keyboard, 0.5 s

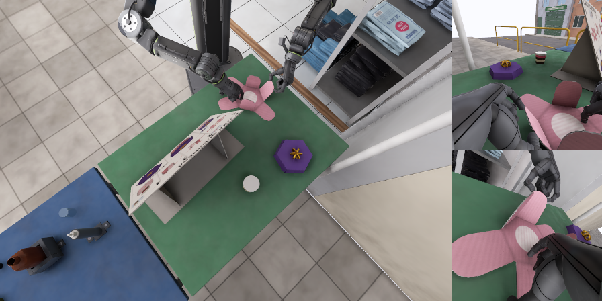R 42 840 498, -3 100 0, 97 3 -25, 45, tips 13 0 101, 13 78 102, 5 36 62, -8 34 55, -18 33 50. L 206 793 520, -64 75 -18, -27 0 96, 25, tips 13 -13 91, 13 -65 91, 5 -37 56, -8 -35 50, -18 -34 46. Base. Camera 1652, 2 96 29, 100 -2 0

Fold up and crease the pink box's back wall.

R> z4 L> a33 r4 s10 x5 index 0 2 0
